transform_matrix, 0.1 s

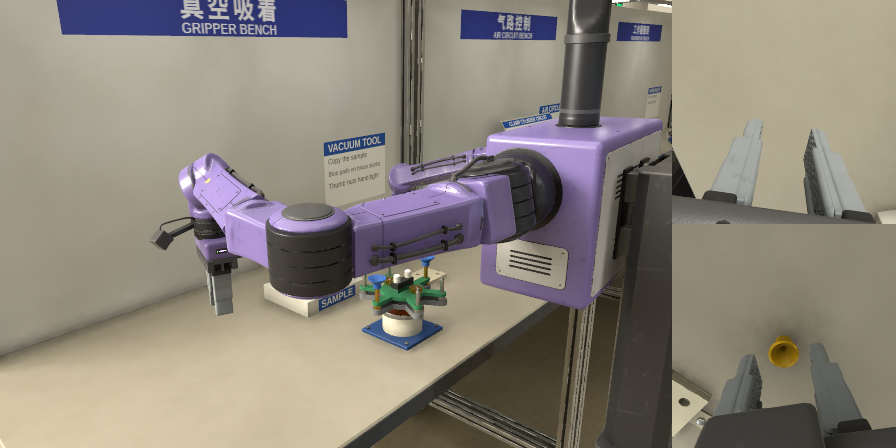R 639 -346 46, 0 0 -100, 77 -63 0, 40. L 469 428 197, 0 0 -100, 91 -41 0, 35. Base. Camera -254 926 585, 64 -71 -29, -75 -67 -3
right matrix: 0.633 0.774 0.000 0.639 0.774 -0.633 -0.001 -0.346 -0.001 0.000 -1.000 0.046; gripper: 0.040
left matrix: 0.410 0.912 -0.002 0.469 0.912 -0.410 -0.003 0.428 -0.004 0.000 -1.000 0.197; gripper: 0.035
base: 0.000 0.000 0.000

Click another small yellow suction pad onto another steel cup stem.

right matrix: 0.633 0.774 0.001 0.640 0.774 -0.633 -0.001 -0.345 0.000 0.001 -1.000 0.033
